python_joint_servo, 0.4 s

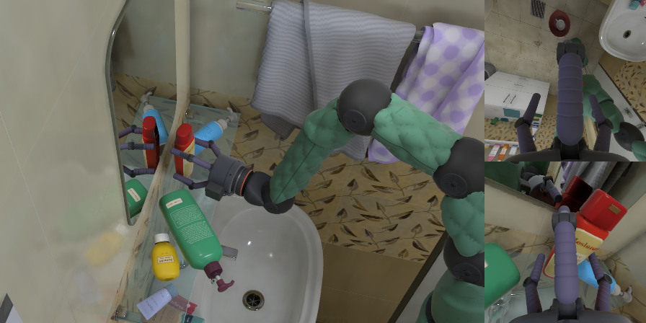R joints 67 12 42 95 -8 -74 -67, 324 -755 82, 50 -86 -4, -41 -27 87, 93. L joints -37 35 -2 82 -16 78 43, 488 -89 278, 0 0 -100, 0 -100 0, 102. Torso joints 470. Camera 747 9 1217, -38 -48 -80, -83 55 7
right.servo_j([1.161, 0.205, 0.736, 1.654, -0.138, -1.298, -1.165])
right.gripper.move(0.093)
left.servo_j([-0.654, 0.615, -0.031, 1.422, -0.282, 1.361, 0.745])
left.gripper.move(0.102)
torso.move(0.470)

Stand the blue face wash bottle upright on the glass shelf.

right.servo_j([1.171, 0.116, 0.770, 1.763, -0.144, -1.336, -1.155])
left.servo_j([-0.654, 0.614, -0.030, 1.424, -0.282, 1.360, 0.745])
